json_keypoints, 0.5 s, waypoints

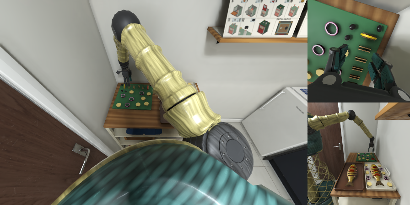R 909 -394 100, 0 0 -100, 72 -69 0, 68. Base. Head -40 51. Camera 109 -50 790, 49 -41 -77, -65 -76 0
{"arm": {"points": [909.0, -394.5, 219.8, 877.2, -363.7, 99.8, 941.1, -424.5, 99.7]}, "base": [0.0, 0.0, 0.000], "head": [-0.702, 0.881]}

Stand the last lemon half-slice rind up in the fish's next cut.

{"arm": {"points": [951.6, -378.9, 189.2, 920.9, -348.0, 68.9, 984.9, -408.8, 69.4]}, "base": [0.1, 0.0, 0.000]}
